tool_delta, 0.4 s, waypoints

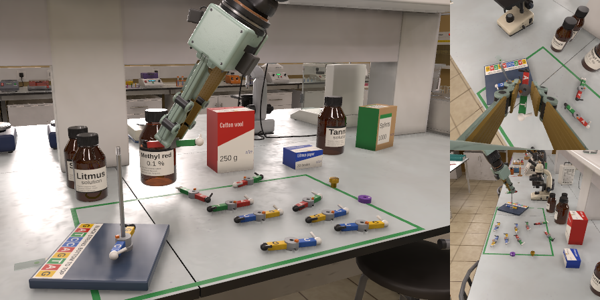R -98 155 762, -53 83 16, 37 6 93, 29. Base. Camera 1296, 0 24 97, 100 -1 0

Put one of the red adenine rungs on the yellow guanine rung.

R549449503468511534471 B500500500
